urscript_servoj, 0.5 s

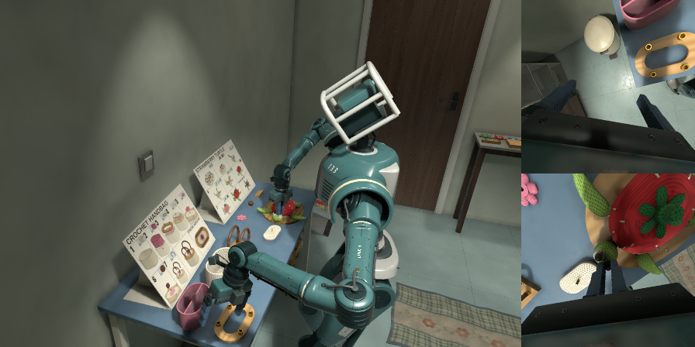R joints 77 80 -113 125 -116 63 97, 295 -334 68, 1 -1 -100, -70 -71 0, 12. L joints 31 78 -36 115 -116 80 -15, 425 418 189, 28 13 -95, -70 -65 -30, 110. Torso joints 421. Base. Camera 256 1146 1003, 8 -89 -45, -100 -10 2
servoj([1.3366, 1.3883, -1.9767, 2.1891, -2.0223, 1.0973, 1.6995]) # right
rq_move(228) # right
servoj([0.5351, 1.3693, -0.6290, 2.0110, -2.0289, 1.3967, -0.2644]) # left
rq_move(0) # left
set_torso([0.421])
set_base([0.000, 0.000, 0.0000])

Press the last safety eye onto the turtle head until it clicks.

servoj([1.3325, 1.3892, -1.9709, 2.1905, -2.0230, 1.0997, 1.6998]) # right
rq_move(255) # right
servoj([0.5350, 1.3716, -0.6280, 2.0119, -2.0263, 1.3963, -0.2647]) # left
set_base([0.000, 0.000, 0.0002])
